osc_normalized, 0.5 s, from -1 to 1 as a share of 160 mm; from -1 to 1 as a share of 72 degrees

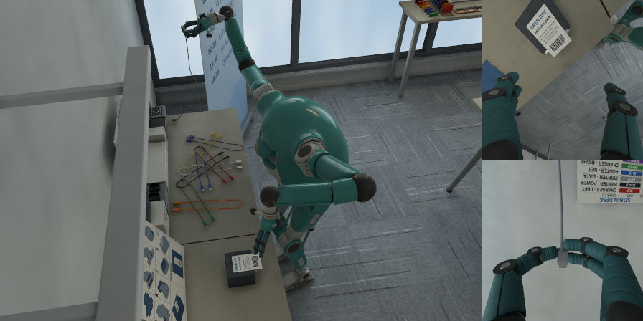R 296 -641 1333, 98 -4 -21, 4 100 -1, 8, tips 0 -15 130, 12 8 130, -12 13 131. L 331 422 995, 1 1 -100, -86 -51 -1, 126, tips 0 75 145, 12 -74 147, -12 -74 147. Base. Camera 741 1295 2312, -25 -68 -69, -92 38 -5

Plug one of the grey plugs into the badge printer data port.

[-0.003, 0.011, 0.870, -0.005, -0.007, -0.003, 1.00, 0.000, 0.000, 0.000, 0.000, 0.000, 0.000, 0.000, 0.000, 0.000, 0.000, 0.000, 0.000, 0.000, 0.000, 0.000, -1.00, 0.000, 0.000, 0.000, 0.000, 0.000, 0.000, 0.000, 0.000, 0.000, 0.000, 0.000, 0.000]
